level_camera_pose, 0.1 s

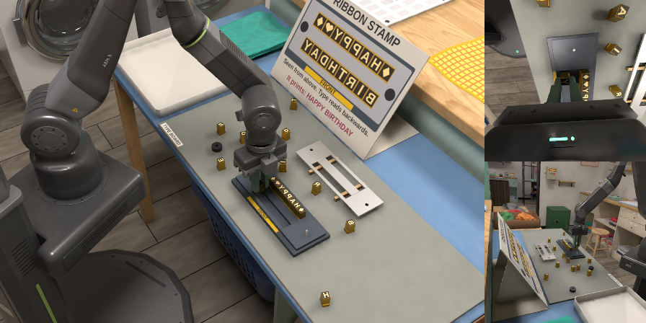R 31 1007 892, 0 100 0, 85 0 53, 15. Base. Camera 1072, -1 72 69, 100 1 0
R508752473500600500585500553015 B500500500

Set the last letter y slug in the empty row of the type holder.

R508753473500600500585500553000
